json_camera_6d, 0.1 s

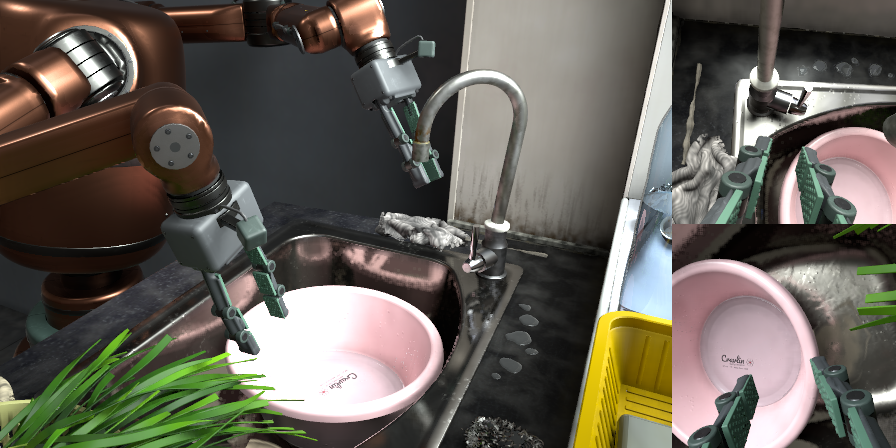R -94 120 742, 27 79 55, -49 60 -63, 52. L 140 -85 943, 40 92 1, -66 30 -69, 26. Camera 646, 1 -91 -40
{"right": {"position": [-0.094, 0.120, 0.742], "rotation": [0.832, 0.097, -0.546, -0.486, 0.601, -0.635], "gripper": 0.052}, "left": {"position": [0.140, -0.085, 0.943], "rotation": [0.632, -0.268, -0.727, -0.664, 0.295, -0.686], "gripper": 0.026}}

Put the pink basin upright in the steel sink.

{"right": {"position": [-0.094, 0.118, 0.741], "rotation": [0.834, 0.100, -0.543, -0.485, 0.603, -0.634], "gripper": 0.052}, "left": {"position": [0.140, -0.086, 0.943], "rotation": [0.632, -0.268, -0.727, -0.664, 0.296, -0.686], "gripper": 0.026}}
